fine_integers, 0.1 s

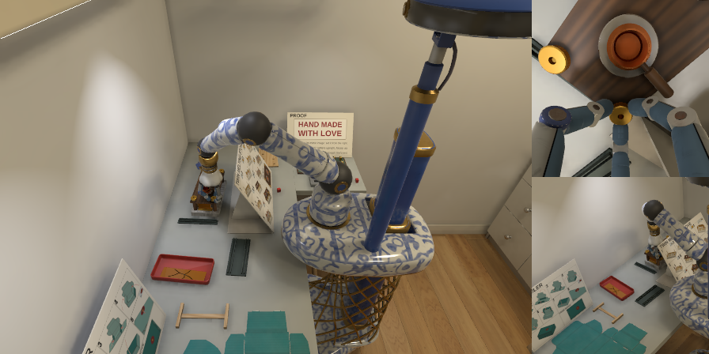R 508 -159 101, 0 0 -100, -98 -18 0, 19, tips 0 -17 145, 16 9 146, -15 9 146. Base. Camera 308 827 993, -1 -78 -62, -100 1 1
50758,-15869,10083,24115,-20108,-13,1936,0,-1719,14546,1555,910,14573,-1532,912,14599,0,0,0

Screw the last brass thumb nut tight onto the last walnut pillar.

50695,-15936,10060,23152,-21209,-53,462,0,-1001,14296,585,429,14132,-696,414,14203,-11,3,-3
